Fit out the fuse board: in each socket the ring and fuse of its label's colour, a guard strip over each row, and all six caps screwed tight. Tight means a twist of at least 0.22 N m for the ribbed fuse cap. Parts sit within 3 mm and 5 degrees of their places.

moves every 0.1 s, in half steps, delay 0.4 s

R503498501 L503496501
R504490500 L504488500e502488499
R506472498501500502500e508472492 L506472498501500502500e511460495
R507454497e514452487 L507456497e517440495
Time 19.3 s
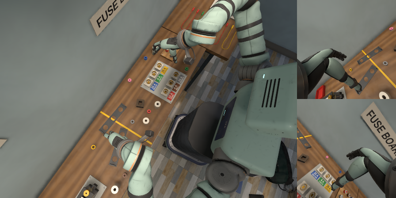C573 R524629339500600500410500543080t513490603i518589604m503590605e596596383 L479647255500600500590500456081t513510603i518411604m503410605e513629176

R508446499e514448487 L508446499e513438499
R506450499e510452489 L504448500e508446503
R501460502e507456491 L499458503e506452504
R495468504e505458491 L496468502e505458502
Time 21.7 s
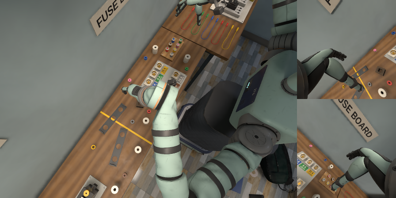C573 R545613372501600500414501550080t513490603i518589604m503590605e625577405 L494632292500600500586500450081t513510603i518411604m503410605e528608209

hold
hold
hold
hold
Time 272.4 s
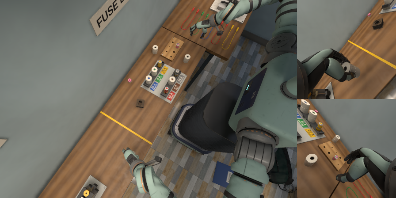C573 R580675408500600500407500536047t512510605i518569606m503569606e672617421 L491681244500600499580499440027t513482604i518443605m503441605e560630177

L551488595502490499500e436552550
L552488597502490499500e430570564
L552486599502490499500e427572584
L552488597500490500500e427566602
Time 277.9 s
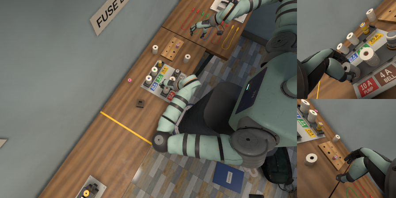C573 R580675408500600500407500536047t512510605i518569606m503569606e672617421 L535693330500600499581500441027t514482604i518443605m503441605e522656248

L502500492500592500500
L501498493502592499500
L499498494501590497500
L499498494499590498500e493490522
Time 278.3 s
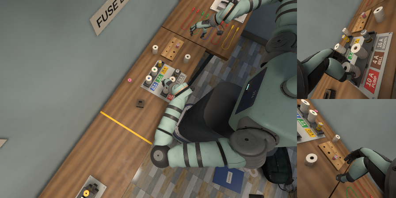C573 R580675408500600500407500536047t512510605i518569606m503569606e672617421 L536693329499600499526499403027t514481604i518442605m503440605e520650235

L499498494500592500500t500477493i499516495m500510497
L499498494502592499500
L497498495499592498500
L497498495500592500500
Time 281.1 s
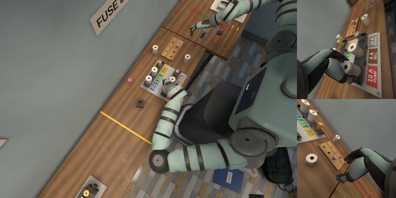C573 R580675408500600500407500536047t512510605i518569606m503569606e672617421 L535694328500600500543500410046t513490604i518431605m503431605e520649238

L499498498499448503500t500495500i500505500m500505500
L502496499499474503500t500496500i500505500m500505500
L501498497498490501500t500501500i500505500m500505500
Li500505500m500505500
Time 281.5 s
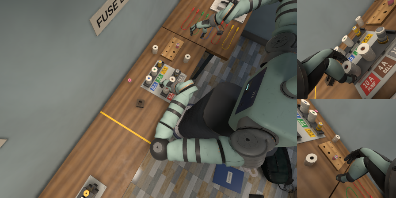C573 R580675408500600500407500536047t512510605i518569606m503569606e672617421 L534694328501600501590500456038t513486604i518435605m503435605e521654251

Li500501500m500505500
Lt500496499i500503499m500501499
Lt501486498i500509498m500504499
Lt501478495i499514496m500506497
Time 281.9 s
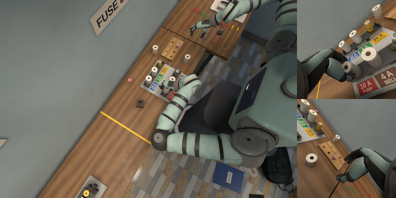C573 R580675408500600500407500536047t512510605i518569606m503569606e672617421 L534694329500600500594500467033t513485605i518440606m503440605e521654255

Lm500507497
Lt501479495i499515496m501509497
Lt501478494
L501496497500506500500i500516496
L503496496500518500500i499516495
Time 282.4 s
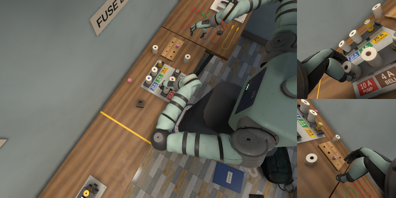C573 R580675409500600500407500536047t512510605i518569606m503569606e672617421 L534694329500600500594500467029t513483604i518442605m503442605e521654255

L503498496500540500500t501477493
L503498496500564500500t501476493m500509497
L502498495501586497500
L502498495501602497500
L503498494502610499500
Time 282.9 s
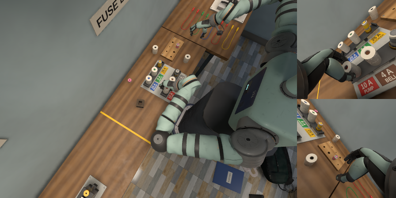C573 R580675409500600499407500536047t512510605i518569606m503569606e672617421 L534694329500600500588500452028t513483604i518442605m504442605e521654251

L503498494500610500500
L501498493502610499500i500518495
L499498494502610499500
L499498494502608499500
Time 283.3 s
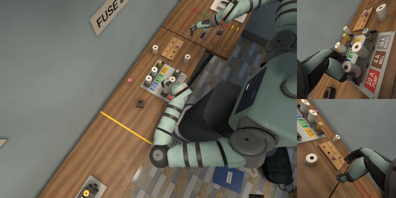C573 R580675409500600500407500536047t512510605i518569606m503569606e672617421 L535694329500600499534499406028t514482604i517441605m503441605e520649236

L499498494501608497500
L497498495499610498500
L498496496500608500500
L500496496500600500500
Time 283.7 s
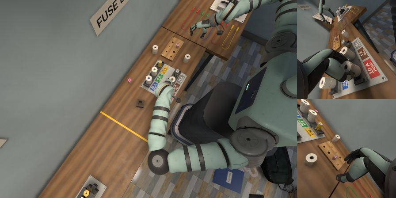C573 R580675409500600500407500536047t512510605i518569606m503569606e672617421 L535694328499600500445499417028t513481604i518441606m503441605e518642236

L500496496500586500500t501484496i499514496m500509497
L498496496500556500500t500494499i500505499m500503499
L500496496498526501500t500501500i500499500m500499500
L500496496498504501500t500501500i500499500m500498500
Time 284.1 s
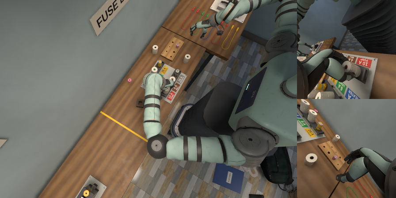C573 R580675409500600500407500536047t512510605i518569606m503569606e672617421 L535694328500600500402500479028t513481604i518441606m503441605e517643252

L500496496500486500500t500501500i500498500m500498500
L500498496500460500500t500502500i500498500m500498500
L501498497501436502500t500505500i500494500m501495500
L501498497501414502500t500507500i500491499m501492499
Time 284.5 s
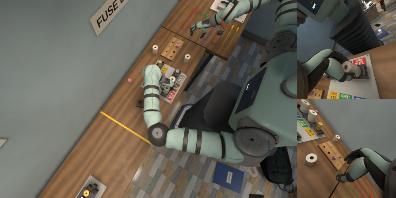C573 R580675408500600500407500536047t512510605i518569606m503569606e672617421 L535694328500600500400500497032t513483604i518439606m503439606e518642259

L501498497500398500500t500505500i500494499m501494499
L502496499502392499500i500498500m500497500
L502496499502392499500
L504498498500392500500m500501500e504490457
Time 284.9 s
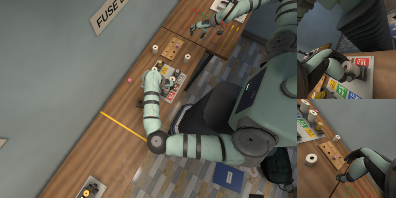C573 R580675408500600499407500536047t512510605i518569606m503569606e672617421 L534694328499600500412499453041t513487604i518433606m503434606e517643248

L504498498500392500500
L503498501503392501500
L501498502503390501500
L501496502501390502500
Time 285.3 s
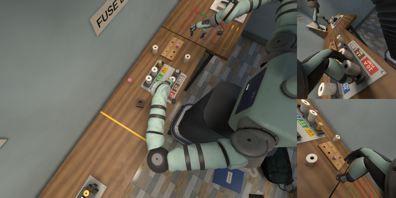C573 R580675408500600500407500536047t512510605i518569606m503569606e672617421 L535694328500600498484498401046t513490604i518431606m504431605e518641235

L500496500501390502500t500497500i500503500m500502500
L498496501501400502500t500495500i500505500m500505500
L500496500499416503500t500495500
L501496497497444504500t500495500i500505500m500505500
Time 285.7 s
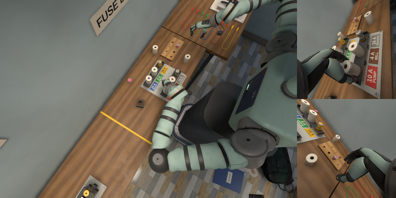C573 R580675408500600500407500536047t512510605i518569606m503569606e672617421 L535694328501600499554499416046t513490604i518431606m504431605e519648239

L501498497497474504500t500496500i500506500m500505500
L501498497498496501500t500496500i500506500m500505500
L501498497500514500500t500501500i500506500m500505500
L501498497500540500500i500501499m500505500
